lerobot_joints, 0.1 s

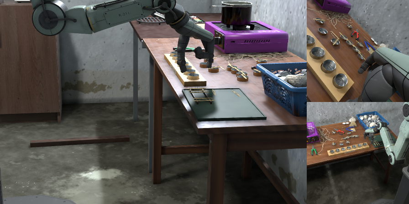R joints 11 3 103 17 -70 -26, 594 -25 72, 5 1 -100, 97 25 5, 50, tips 19 10 148, 19 105 150, 8 53 89, -13 48 79. Torso joints 675. Camera 128 -1586 480, 19 93 -31, 98 -20 1
{"j1.pos": 11.3, "j2.pos": 2.9, "j3.pos": 103.5, "j4.pos": 17.4, "j5.pos": -70.2, "j6.pos": -26.4, "grip.pos": 43, "thumb_x.pos": 19.3, "thumb_y.pos": 9.9, "thumb_z.pos": 148.0, "index_x.pos": 19.5, "index_y.pos": 105.2, "index_z.pos": 149.9, "middle_x.pos": 8.1, "middle_y.pos": 52.8, "middle_z.pos": 89.2, "ring_x.pos": -13.4, "ring_y.pos": 48.5, "ring_z.pos": 79.3, "t1.pos": 674.8}

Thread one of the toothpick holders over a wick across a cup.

{"j1.pos": 14.8, "j2.pos": 5.0, "j3.pos": 100.9, "j4.pos": 24.1, "j5.pos": -73.9, "j6.pos": -37.8, "grip.pos": 31, "thumb_x.pos": 20.8, "thumb_y.pos": 20.6, "thumb_z.pos": 131.6, "index_x.pos": 20.0, "index_y.pos": 94.6, "index_z.pos": 138.2, "middle_x.pos": 8.1, "middle_y.pos": 52.8, "middle_z.pos": 88.6, "ring_x.pos": -13.4, "ring_y.pos": 48.5, "ring_z.pos": 79.5, "t1.pos": 674.8}
